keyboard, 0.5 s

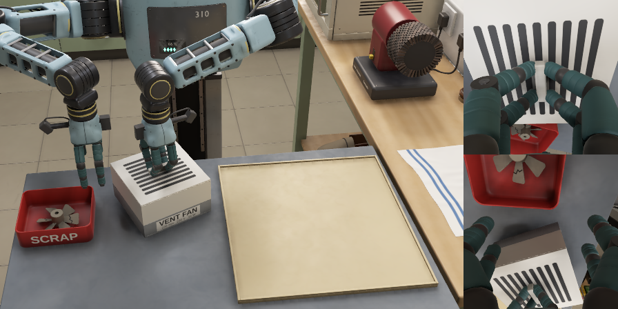R -306 846 1068, 0 100 0, -21 0 98, 100, tips 18 -58 131, 19 58 132, -19 58 131, -19 -58 131. L -160 864 1087, -2 100 1, 47 2 -88, 4, tips 19 10 129, 19 -11 131, -19 -9 131, -19 12 131. Base. Camera 977, 0 61 79, 100 0 0

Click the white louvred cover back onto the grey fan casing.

L> d1 r20 w1 thumb 1 37 28 index 0 -51 52 middle 0 -50 55 ring 0 52 52
